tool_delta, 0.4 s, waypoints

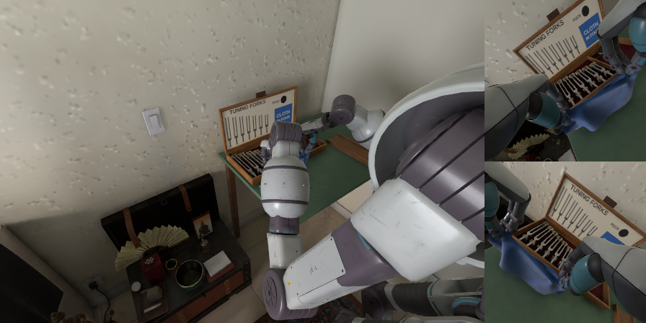R 253 603 846, -1 100 -1, -64 0 77, 0, tips 22 50 152, 30 67 154, 6 65 154. L 93 606 744, 2 100 1, 41 0 -91, 0, tips 21 -51 154, 29 -68 156, 6 -63 155. Base. Camera 748, -3 61 79, 100 5 0

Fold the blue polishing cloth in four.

R500500500t500504499i500495498m500500500 L500500500t502481494i499513495m501507497 B500500500
